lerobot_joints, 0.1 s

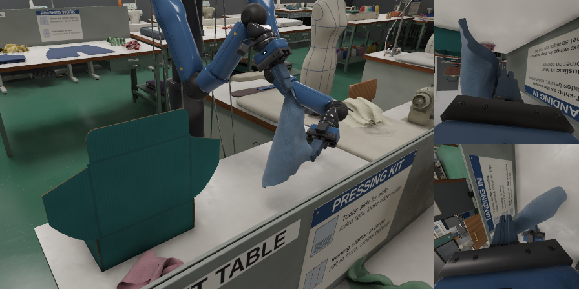R joints -19 18 129 -12 -106 -85, 561 -96 449, 67 2 -74, -74 -10 -67, 2. L joints -1 18 66 66 -71 -93, 606 16 211, 28 -87 -41, 96 27 9, 2. Torso joints 837. Base. Camera 1158 -789 724, -70 54 -46, 60 80 3
{"right_j1.pos": -19.3, "right_j2.pos": 18.2, "right_j3.pos": 129.1, "right_j4.pos": -12.5, "right_j5.pos": -106.1, "right_j6.pos": -84.6, "right_grip.pos": 2, "left_j1.pos": -0.8, "left_j2.pos": 18.4, "left_j3.pos": 66.4, "left_j4.pos": 66.4, "left_j5.pos": -70.6, "left_j6.pos": -92.9, "left_grip.pos": 2, "t1.pos": 836.8, "forward.pos": 0.0, "left.pos": 0.0, "turn_left.pos": 0.0}

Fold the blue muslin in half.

{"right_j1.pos": -18.4, "right_j2.pos": 16.9, "right_j3.pos": 129.6, "right_j4.pos": -10.3, "right_j5.pos": -105.9, "right_j6.pos": -86.8, "right_grip.pos": 0, "left_j1.pos": 0.2, "left_j2.pos": 16.9, "left_j3.pos": 73.9, "left_j4.pos": 58.7, "left_j5.pos": -75.1, "left_j6.pos": -88.9, "left_grip.pos": 0, "t1.pos": 836.8, "forward.pos": 0.0, "left.pos": -0.1, "turn_left.pos": 0.0}
